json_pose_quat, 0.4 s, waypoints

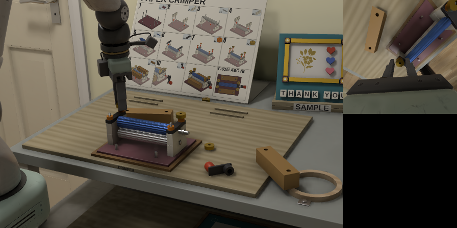R 419 -86 112, 1 0 -100, -71 -70 0, 30. Camera -659 -831 611, 81 45 -38, 47 -88 -5
{"arm": {"position": [0.419, -0.086, 0.112], "rotation": [0.000, -0.923, 0.384, -0.003], "gripper": 0.030}}

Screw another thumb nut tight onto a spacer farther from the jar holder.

{"arm": {"rotation": [0.000, -0.995, 0.095, -0.002]}}
